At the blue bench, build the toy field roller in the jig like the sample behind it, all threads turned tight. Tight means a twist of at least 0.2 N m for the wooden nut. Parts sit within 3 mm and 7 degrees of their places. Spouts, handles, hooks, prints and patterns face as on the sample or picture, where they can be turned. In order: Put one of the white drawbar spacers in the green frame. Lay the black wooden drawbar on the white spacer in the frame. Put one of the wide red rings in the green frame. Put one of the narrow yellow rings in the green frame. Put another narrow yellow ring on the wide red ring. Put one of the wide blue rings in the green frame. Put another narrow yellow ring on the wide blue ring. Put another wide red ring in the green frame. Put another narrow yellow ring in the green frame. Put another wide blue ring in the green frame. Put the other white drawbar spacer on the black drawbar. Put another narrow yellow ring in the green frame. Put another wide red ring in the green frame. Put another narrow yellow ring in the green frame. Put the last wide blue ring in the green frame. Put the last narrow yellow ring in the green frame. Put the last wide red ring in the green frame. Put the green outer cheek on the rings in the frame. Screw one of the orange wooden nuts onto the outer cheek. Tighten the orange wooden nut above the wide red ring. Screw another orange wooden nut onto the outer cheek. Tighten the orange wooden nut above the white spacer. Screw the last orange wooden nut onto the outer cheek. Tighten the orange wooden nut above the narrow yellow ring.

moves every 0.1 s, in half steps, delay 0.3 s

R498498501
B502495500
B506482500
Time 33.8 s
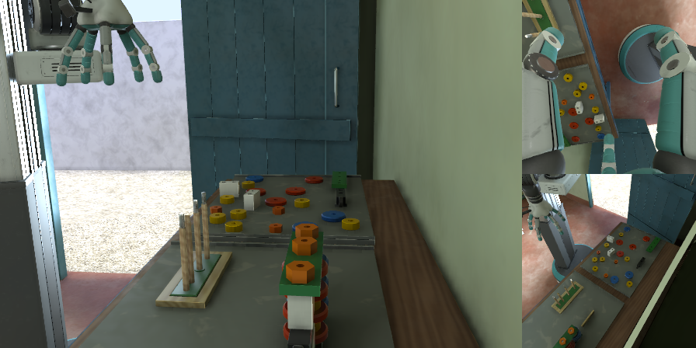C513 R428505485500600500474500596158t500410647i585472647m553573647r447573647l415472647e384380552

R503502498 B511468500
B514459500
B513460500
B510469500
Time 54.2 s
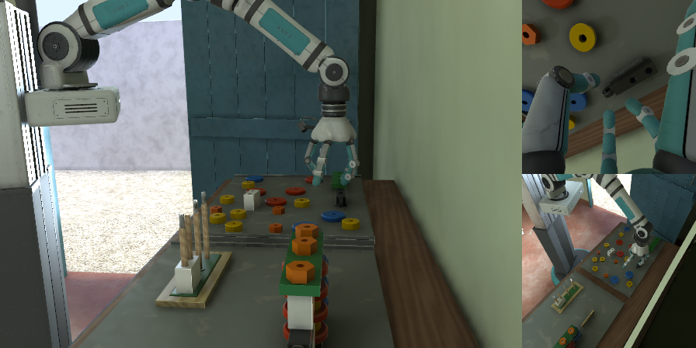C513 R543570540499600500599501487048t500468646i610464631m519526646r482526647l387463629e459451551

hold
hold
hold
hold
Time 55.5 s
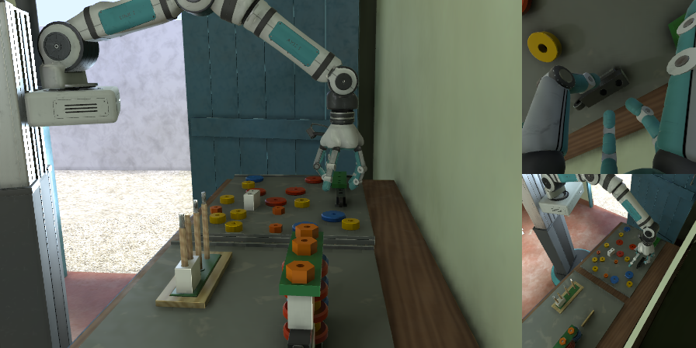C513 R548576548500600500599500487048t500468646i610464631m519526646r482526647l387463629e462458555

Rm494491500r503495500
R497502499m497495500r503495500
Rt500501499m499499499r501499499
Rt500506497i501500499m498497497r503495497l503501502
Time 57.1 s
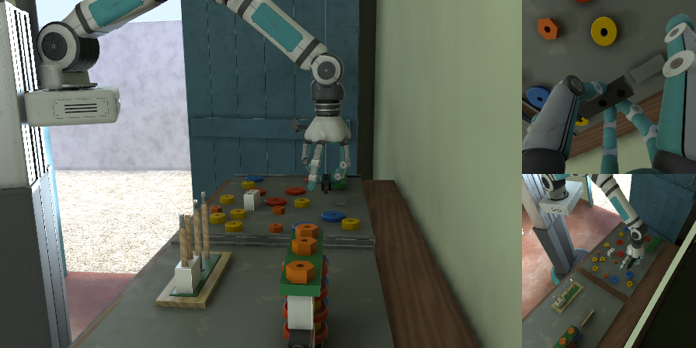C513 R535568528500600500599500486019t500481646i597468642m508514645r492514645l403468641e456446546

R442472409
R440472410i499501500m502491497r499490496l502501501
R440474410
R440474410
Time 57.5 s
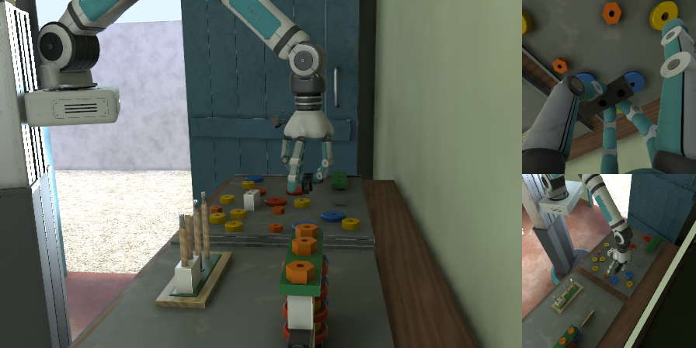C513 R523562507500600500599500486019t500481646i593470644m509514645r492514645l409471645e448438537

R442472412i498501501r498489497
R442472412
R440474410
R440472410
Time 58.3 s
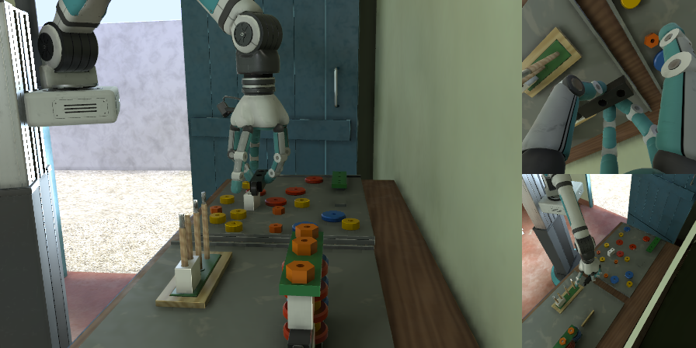C513 R496550464500600501599500486019t500481646i590471645m509514645r491514646l411471645e431430518

R439486408m504491497r497489495
R440488410
R442492412
R446496418
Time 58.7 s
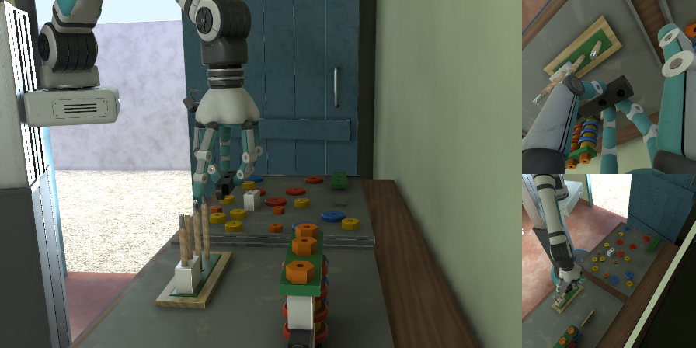C513 R484547446500600501599500486019t500481646i589471645m510514645r491514646l411471645e426431511

R459504439t500514492r497490497
R474510462
R488508484497498499500
hold
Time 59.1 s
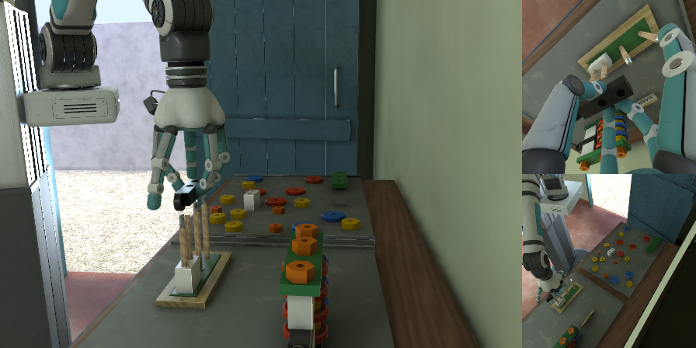C513 R472546427500600501599500486019t500481646i589471645m511514645r490513645l411471645e421437502

hold
hold
hold
hold
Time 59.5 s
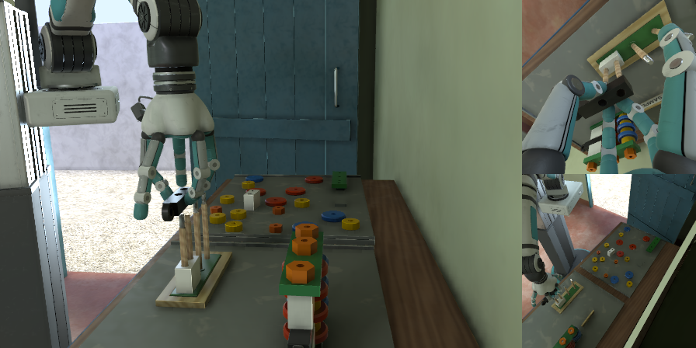C513 R470548423500600500599500487020t500481646i589471645m511514645r490514646l411471645e420439499

R499498503
Rm503492498
R499498503
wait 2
R501506502500496500500
R501516502500494500500
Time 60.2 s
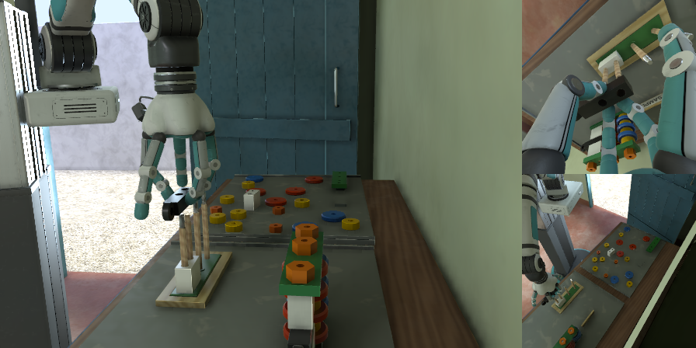C513 R470548423500600500599500487020t500481646i589471645m511514646r490514646l411471645e420439499

R501524502500496500500
R501526502
R499526503
R498526501
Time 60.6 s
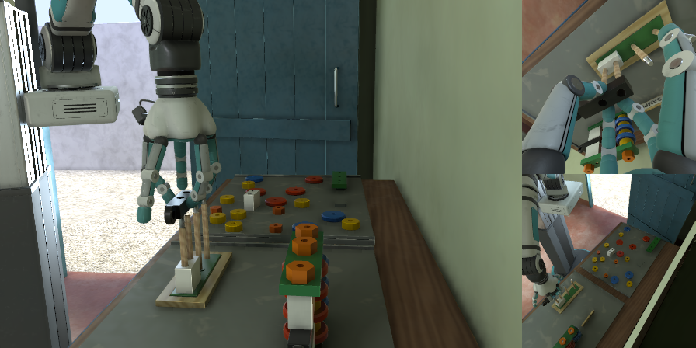C513 R471550423500600500599500489020t500481646i589471645m512514646r490514646l411471645e420440499

R498516501
hold
hold
R498500501
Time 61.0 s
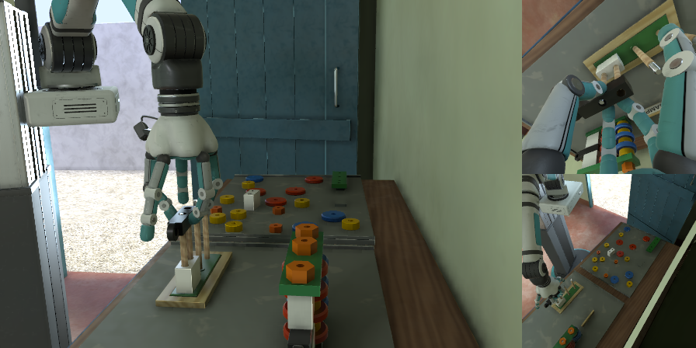C513 R471556423500600500599500490020t500481646i589471645m512514646r489514646l411471645e421443497

R497494502
R497494502500502500500
R497496502
R497498502500502500500
R498500501
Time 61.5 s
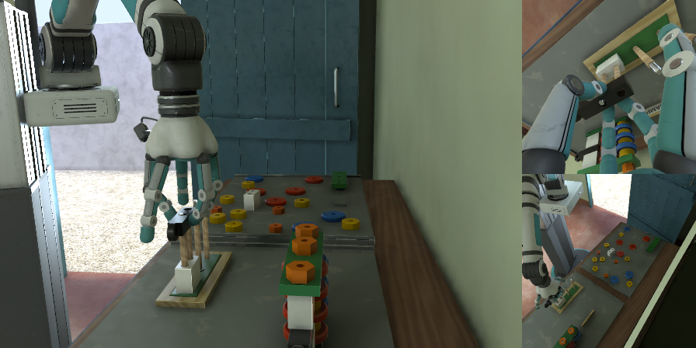C513 R471556423500600500599500490021t500481646i589471645m512514646r489514646l411471645e421443497

R498504501t500515492m501492497
R498504501
hold
hold
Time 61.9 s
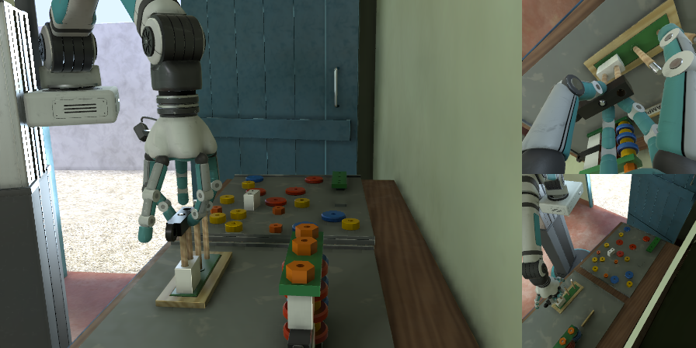C513 R471556423500600500599500488021t500481646i589471645m512514646r489514646l411471645e421443497

R498514501
R498530501
R499546503
R499550503
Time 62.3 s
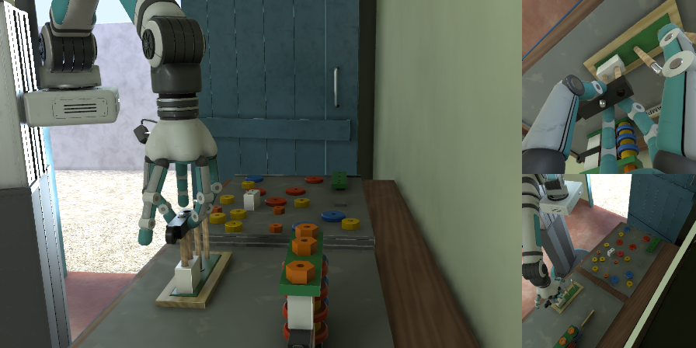C513 R471557423500600500599500488021t500481646i589471645m512514646r489514646l411471645e421444497

R498544501
R498530501m500492497r499490496
R497516502
hold
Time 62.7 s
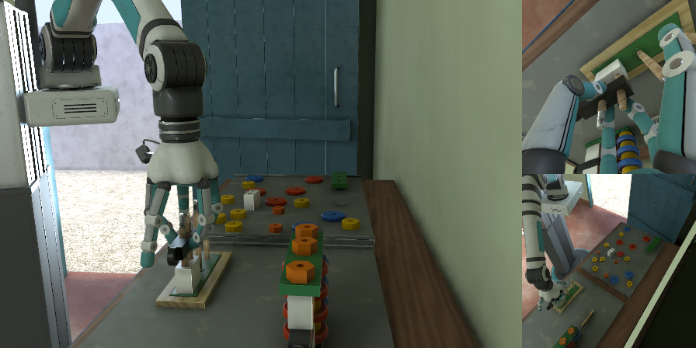C513 R471566423500600500599500488021t500481646i589471645m512514646r489514646l411471645e423449495

hold
hold
R501498502t500508496m500496498r500495498
R501500502t500499500m500499500r500499500
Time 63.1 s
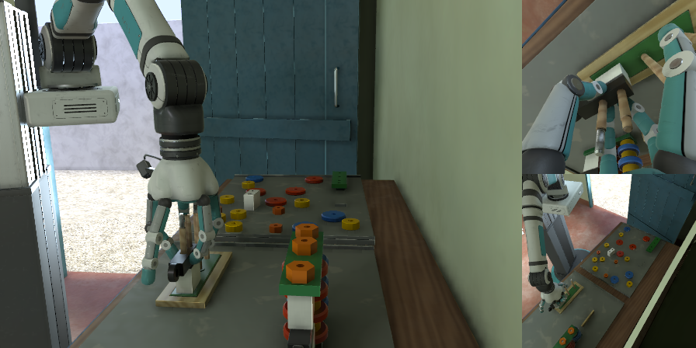C513 R470571423500600500599500488021t500481646i589471645m512514646r489514646l411471645e423451494

Rm501500500r499500500
R497496502m501501500r499501500
R497478502t500500499
R498456501t500499500m501501500r499501500
R499428503t500495500i502499499m504504500r496504500l498499499
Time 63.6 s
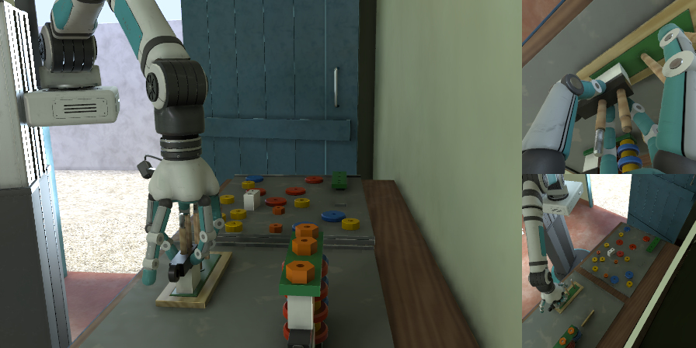C513 R471571423500600500599500488023t500479647i589471645m512515646r489515646l411471645e424451494

R500412512t500491500i512496494m505507500r494508500l488496493
R505424542t500489500i513496492m506510500r493510500l483494489
R510450576t500489500i515495490m506510500r493511500l483494488
R514476597t500489500i512496491m507510500r493510500l488496491
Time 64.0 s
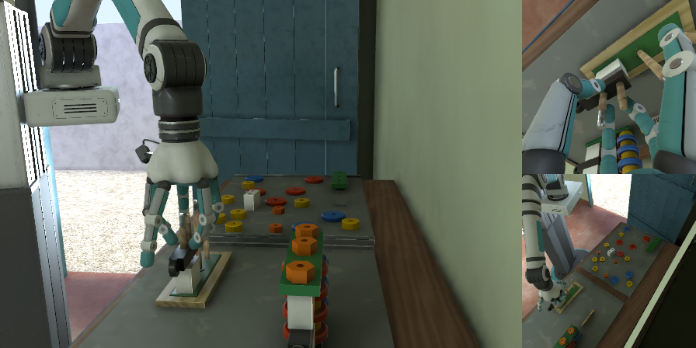C513 R471562423500600500599500488027t500477647i589471645m513517646r488516646l410471645e422446496

R514492605t500489500i509497493m507510500r493510500l492498494
R514498607t500489500i506498495m507510500r493510500
R514498607t500493500l498499498
R514500605i503499498
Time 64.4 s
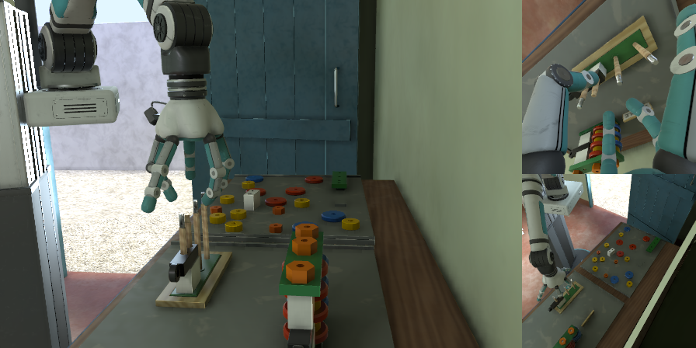C513 R473551441500600499599500488058t500462646i608465634m522529646r478529646l391464632e421429509

R514500605
R515502606l498499498
R514506607
R513512606
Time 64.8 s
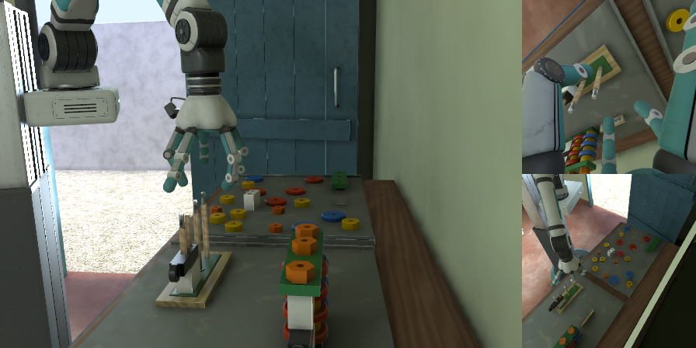C513 R477551464500600499599500488077t500453647i613463629m527537646r473538646l389464631e421421520

R513514603l499500499
R513518603i502499498
R513522603
R515524602
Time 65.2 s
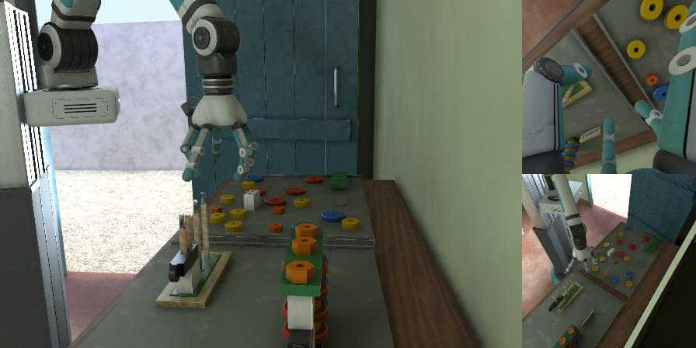C513 R480553485500600499599500488078t500453647i611464631m528537646r472538646l387463629e422417528

R514526600
R512526601
R512526601
R512528601
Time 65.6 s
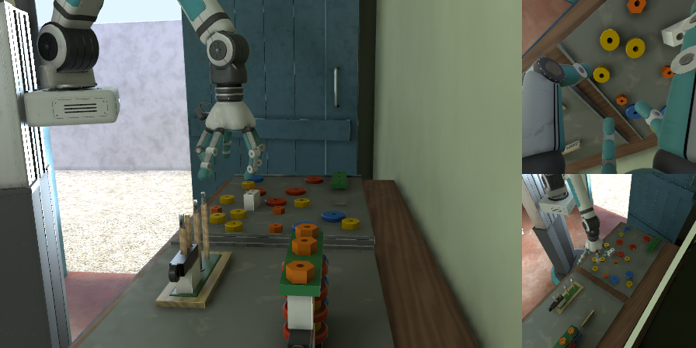C513 R484558510499600499599500488078t500453647i613463629m528538646r472538646l387463629e427416539

R514528600
R514528600
R514526600
R514526600
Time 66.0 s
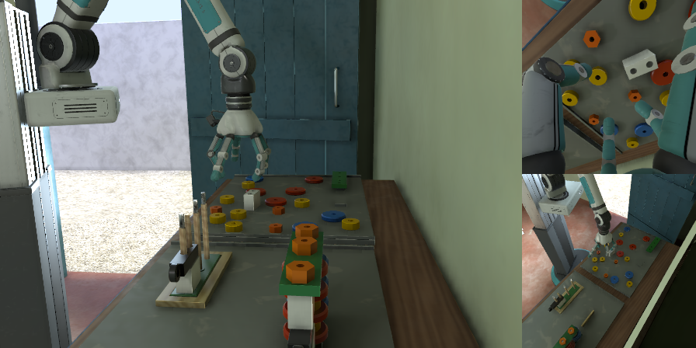C513 R486564530499600499599500488078t500453647i613463629m528538646r472538646l387463629e431417546

R513526598
R512528597
R512528590
R506528562
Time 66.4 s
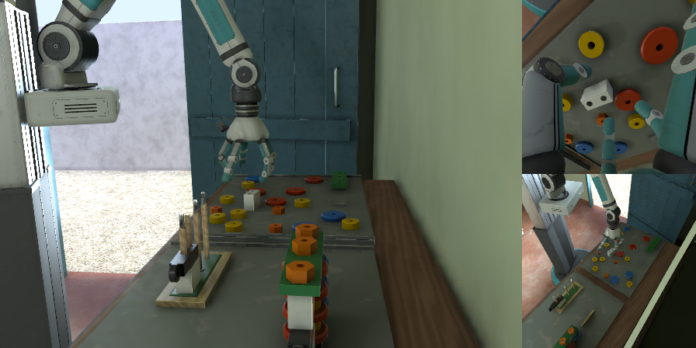C513 R490570553499600499599500488078t500453647i613463629m528538646r472538646l387463629e437421557

R504526533
R502514511
R498504501
hold
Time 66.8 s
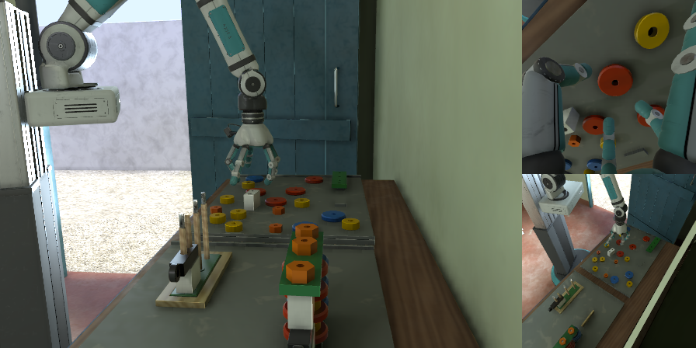C513 R492577572499600499599501488078t500453647i613463629m528538646r472538646l387463629e442426567

hold
hold
hold
R498498497
R500498496
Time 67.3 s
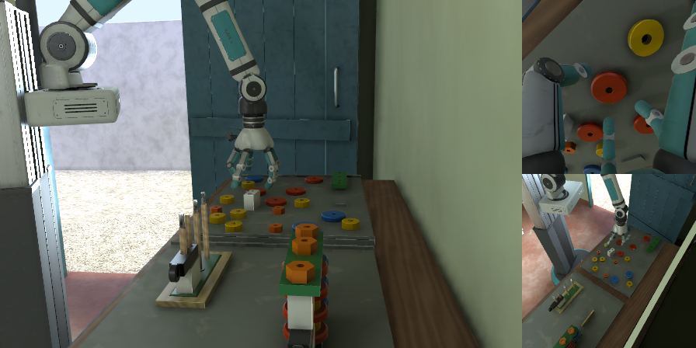C513 R493579574500600500599500488078t500453647i613463629m528538646r472538646l387463629e444427568

hold
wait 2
R499514498t500503500m498498500r502498500
R500528500t500507500m496495500r504495500
R500528500t500510500m494492500r506492500
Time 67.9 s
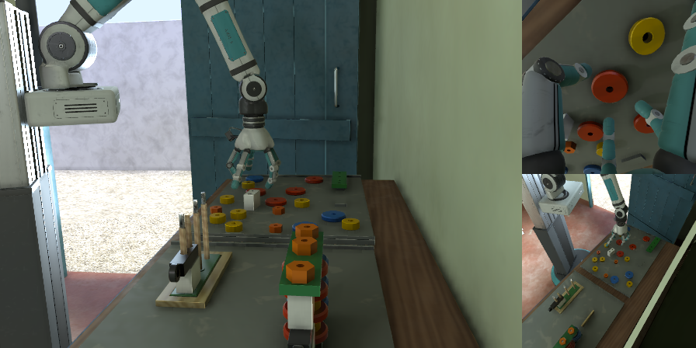C513 R493579573500600500599500488078t500453647i613463629m528538646r472538646l387463629e444427568

R499518498t500511500m494491500r506491500
R497508499t500504500m496494500
Rt500504499i499501501m498498500r502498500l502501501
Rt500507498i496501504m496495499r503496499l505502504
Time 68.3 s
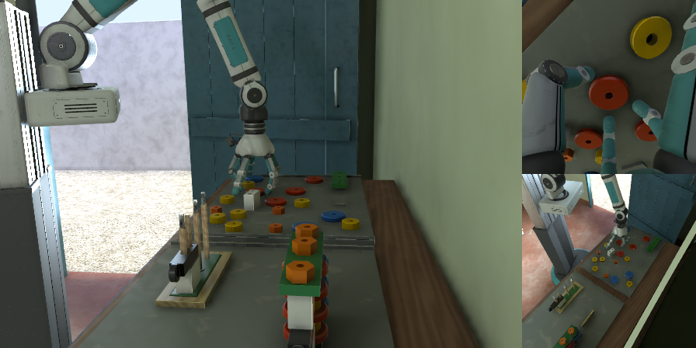C513 R493584573500600500599500488063t500461647i613463629m523532646r477532646l387463629e447431568

R498500497t500510497i493502506m495494498r504495498l506502505
Ri494502505r504494498l506502505
R496496498i494502505m495493497l506502505
R498480497i494502505r504494498l506502505
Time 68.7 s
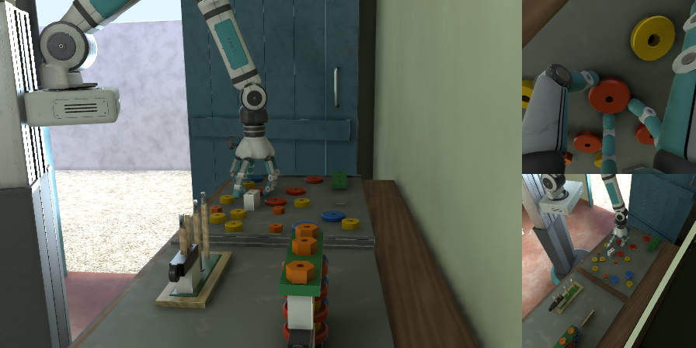C513 R493585573500600500599500488054t500466646i612464630m521529646r479528646l390464631e447431569

R499462491i494502505l506502504
R493450467i494502504l506502504
R489446438i497501502l507502504
R486456414l507502504
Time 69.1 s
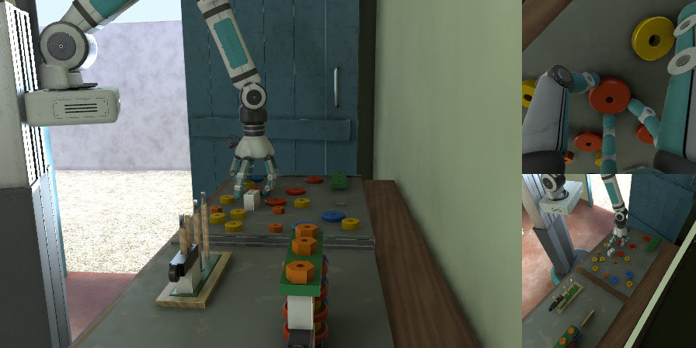C513 R493583573500600500599500488052t500467646i605466636m520528646r480528646l396466637e446430568

R484466404i497501502l507502504
R485472401m495494498l506502503
R485472401
R482472400
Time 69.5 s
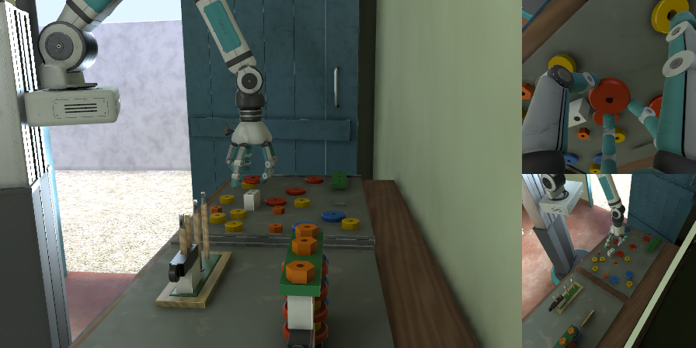C513 R491573561500600500599500489052t500467646i599468640m520528646r480528646l404469641e439422561

R482470400
R483472402500502500500
R483472402
R483470402
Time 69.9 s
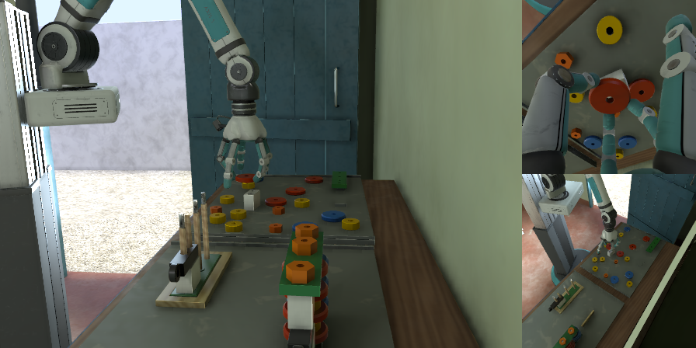C513 R487566536500600500599500489052t500467646i596468642m520528646r480528646l410471644e432418547

R483470402
R483472402
R483472402
R483470402
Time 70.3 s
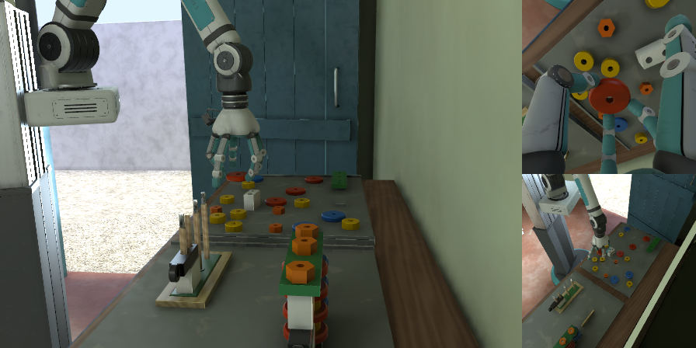C513 R484561517500600501599500488052t500467646i596468642m520528646r480528646l410471644e428416540

R483470402
R483474402
R483476402
R483478402497502499500
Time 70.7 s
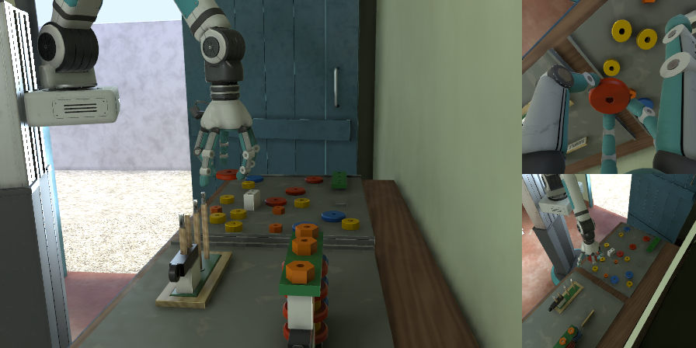C513 R481555495500600501599500488052t500467646i596468642m520528646r480528646l410471644e423416532

R483480402r505495498l501500501
R483484402
R482488400
R482492405
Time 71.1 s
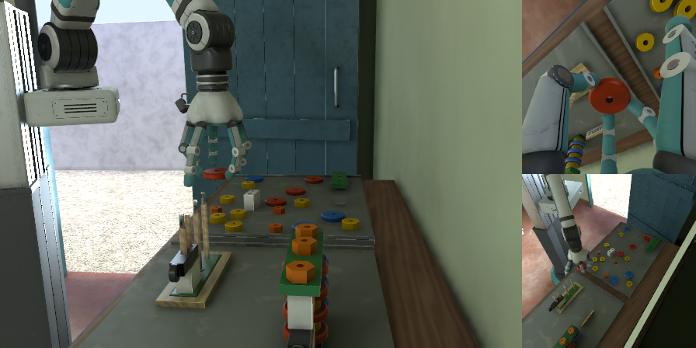C513 R477549472500600501599500487052t500467646i596468642m520528646r480528646l410471644e421419523

R484498411
R487506435
R493510462
R498506485
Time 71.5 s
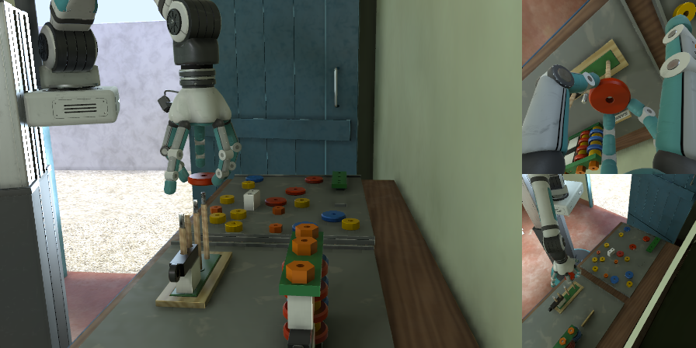C513 R473547448500600501599500487052t500467646i596468642m520528646r480528646l411471645e420427510

hold
hold
hold
R498498501
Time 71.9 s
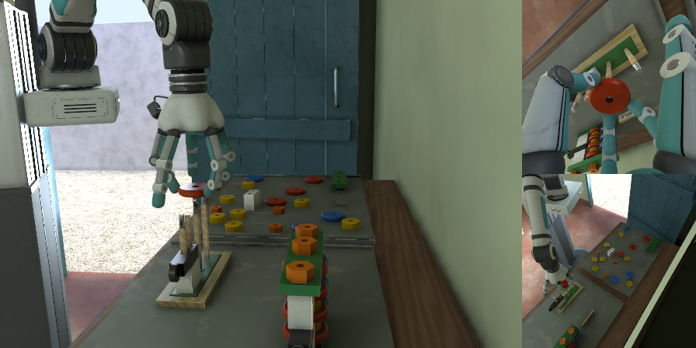C513 R472549440500600500599500487052t500467646i596468642m520528646r480528646l411471645e420430507

hold
R498498504
hold
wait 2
R497506502
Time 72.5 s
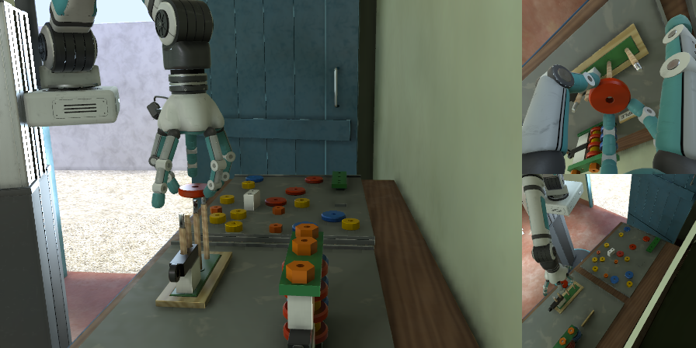C513 R472549440500600500599500487052t500467646i596468642m520528646r480528646l411471645e420430507

R495516503
R495522503
R497524502
R498530501
R500536500m494494497r505495498
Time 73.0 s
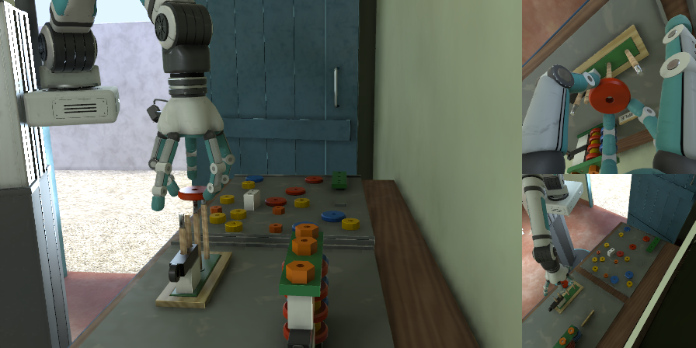C513 R472551440500600500599500487052t500467646i596468642m520528646r480528646l411471645e420431507

R499548503
R499560503
R498568501
R498564501
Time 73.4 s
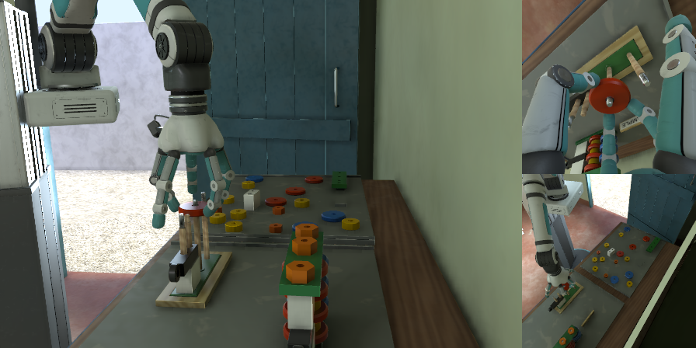C513 R472559440500600500599500487052t500467646i596468642m520528646r480528646l411471645e423436504

R498548501
R498532501
R499514503
R498504504
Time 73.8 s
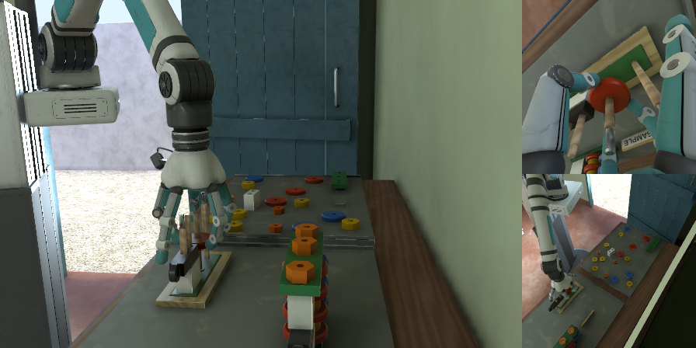C513 R472572440500600500599500487052t500467646i596468642m520528646r480528646l411471645e425442501

hold
hold
Rt500505498m496495498r504496498
Rt500502499m499498499r501499499
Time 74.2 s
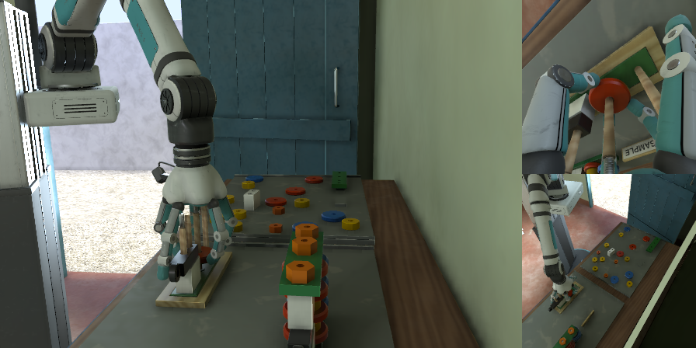C513 R472577440500600500599500487052t500467646i596468642m520528646r480528646l411471645e426445500

Rt500499500m500501500r500501500
R498494501m500501500r500501500
R498476501t500499500m500501500r500501500
R498454501t500499500m501501500r499501500
R498426501t500497500m502502500r498502500
R499406506t500494500i505498496m503504500r497504500l492498496
R499408524i509497493m503503500l487496492
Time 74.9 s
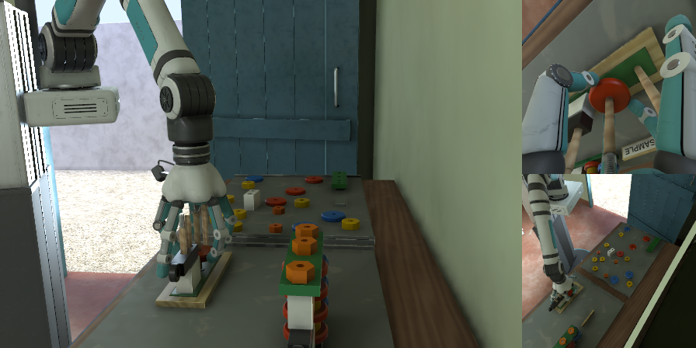C513 R472575440500600500599500487055t500466646i596468642m521530646r479529646l411471645e426444500

R499426548t500496500i510497493l485495491
R501464575i511497491l487496491
R502502596i508498493l489496491
R503520605l495498495
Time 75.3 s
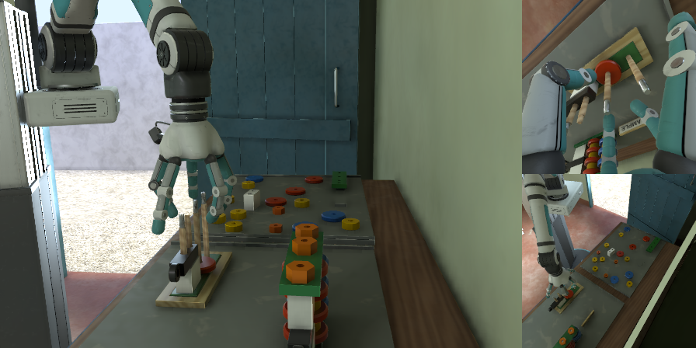C513 R472557442501600500599499487064t500460646i600467639m523533646r477532646l404469642e422432506

R502522608l493498494
R502522608i507498494
R501522606
R499522607i504499496l497499497
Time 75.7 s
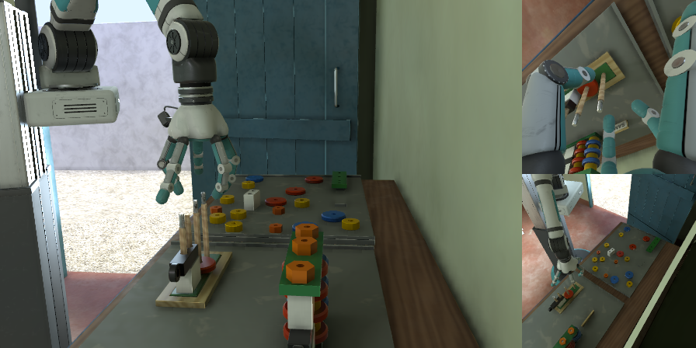C513 R472555462500600499599500487066t500459646i608465634m524533646r476533646l393465634e421423517

R499520607i503499497
R501520606
R501522606
R501522606
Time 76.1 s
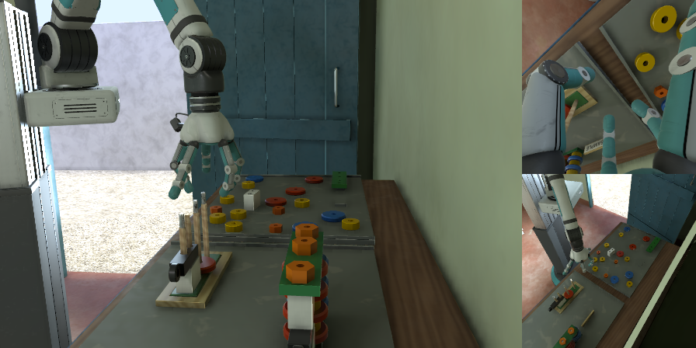C513 R473561489500600499599500487067t500459646i611464631m524533646r476533646l388464630e423418528

R501522606i502499498
R501520606
R501520606i501499499
R501522606
